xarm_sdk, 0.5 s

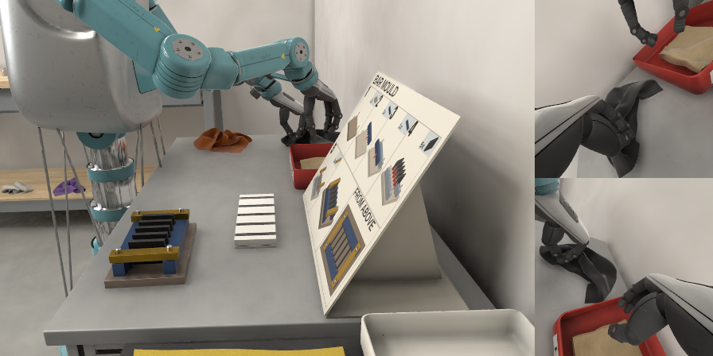R 567 -76 97, 0 0 -100, 83 56 0, 31, tips 15 24 125, 21 70 126, 4 70 125. L 509 99 31, -1 0 -100, -100 2 1, 0, tips 13 -48 120, 22 -48 123, 3 -53 124. Base. Camera 429 -1217 383, 0 94 -34, 100 -1 -3
right.set_servo_cartesian([566.7, -76.4, 97.3, 180.0, 0.3, 124.1])
right.set_gripper_position(278)
right.move_thumb(15.2, 23.8, 124.5)
right.move_index(21.2, 70.3, 125.8)
right.move_middle(3.9, 70.3, 125.4)
left.set_servo_cartesian([508.9, 99.3, 31.4, 179.5, 0.2, -90.9])
left.set_gripper_position(0)
left.move_thumb(13.4, -48.1, 120.0)
left.move_index(22.0, -47.8, 123.0)
left.move_middle(3.0, -53.2, 124.3)
base.move(0.0, 0.0, 0.0)

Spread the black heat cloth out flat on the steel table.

right.set_servo_cartesian([566.8, -76.4, 97.1, 180.0, 0.3, 124.1])
right.set_gripper_position(279)
right.move_thumb(15.3, 24.1, 124.5)
right.move_index(21.1, 70.4, 125.8)
right.move_middle(3.9, 69.9, 125.4)
left.set_servo_cartesian([498.1, 125.7, 38.7, 179.4, 0.2, -109.1])
left.move_thumb(18.6, -67.0, 110.0)
left.move_index(19.1, -34.0, 115.5)
left.move_middle(5.1, -44.6, 120.0)
base.move(0.0, -0.3, 0.0)
